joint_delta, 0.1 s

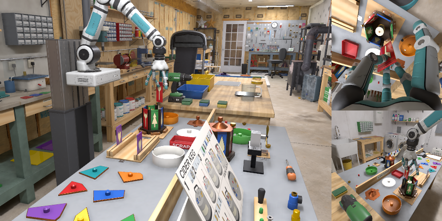R joints -6 15 119 0 46 -54, 507 52 283, 0 0 -100, 49 87 0, 1, tips 0 -8 146, 89 -29 145, 6 6 148, -6 7 147, -89 -29 145. Torso joints 791. Base. Camera 1043 -1468 554, -30 92 -26, 95 31 1

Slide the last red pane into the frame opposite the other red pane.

R507514502518486490499t500510494i500500500m491488491r510490491l500500500 B500500500
